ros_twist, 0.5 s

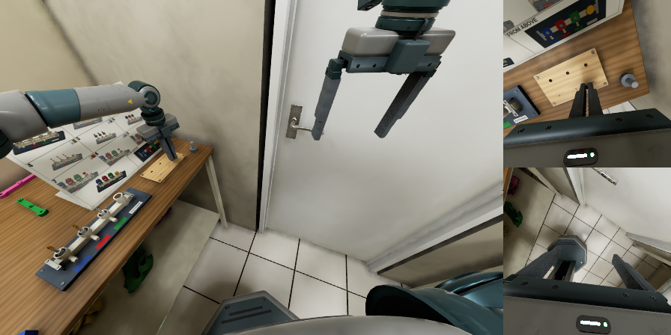R 392 -268 315, 0 0 -100, -12 -99 0, 128. L 707 220 39, 0 0 -100, 71 -71 0, 6. Base. Camera 135 -15 514, 68 -12 -72, -18 -98 0

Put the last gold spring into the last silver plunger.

right_twist: {linear: {x: 0.000, y: 0.000, z: 0.000}, angular: {x: 0.00, y: 0.00, z: 0.00}}
right_gripper: {position: 0.128}
left_twist: {linear: {x: -0.131, y: 0.093, z: 0.105}, angular: {x: 0.00, y: 0.00, z: 0.00}}
left_gripper: {position: 0.006}
cmd_vel: {linear: {x: 0.000, y: 0.000}, angular: {z: 0.000}}
